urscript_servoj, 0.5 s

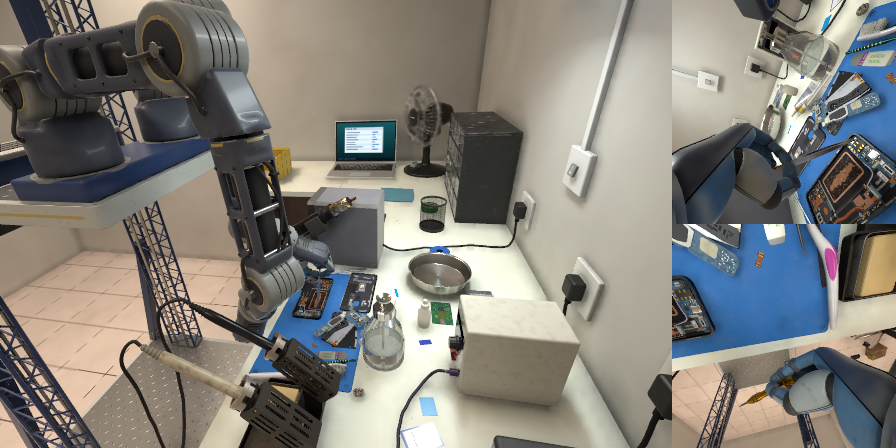R joints 14 80 -3 93 14 44 37, 505 -173 61, -60 71 -36, -11 -51 -85, 0, tips 20 36 102, 20 49 106, 4 40 103, -9 32 50. L joints -39 75 -1 106 64 -47 -25, 630 -44 79, 8 35 -93, -99 -7 -11, 0, tips 15 -31 90, 16 -43 92, 6 -37 59, -8 -34 52. Torso joints 722. Camera 813 -630 516, -21 87 -45, 98 20 -6
servoj([0.2396, 1.4009, -0.0573, 1.6247, 0.2378, 0.7734, 0.6431]) # right
rq_move(255) # right
set_thumb([0.020, 0.036, 0.102]) # right
set_index([0.020, 0.049, 0.106]) # right
set_middle([0.004, 0.040, 0.103]) # right
set_ring([-0.009, 0.032, 0.050]) # right
servoj([-0.6875, 1.3157, -0.0250, 1.8429, 1.1115, -0.8146, -0.4436]) # left
rq_move(255) # left
set_thumb([0.015, -0.031, 0.090]) # left
set_index([0.016, -0.043, 0.092]) # left
set_middle([0.006, -0.037, 0.059]) # left
set_ring([-0.008, -0.034, 0.052]) # left
set_torso([0.722])

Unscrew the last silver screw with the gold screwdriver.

set_thumb([0.016, 0.041, 0.100]) # right
set_index([0.019, 0.041, 0.103]) # right
set_middle([0.005, 0.041, 0.103]) # right
servoj([-0.6845, 1.3121, -0.0266, 1.8521, 1.1027, -0.8163, -0.4353]) # left
set_thumb([0.015, -0.033, 0.089]) # left
set_index([0.016, -0.040, 0.091]) # left
set_ring([-0.008, -0.034, 0.053]) # left
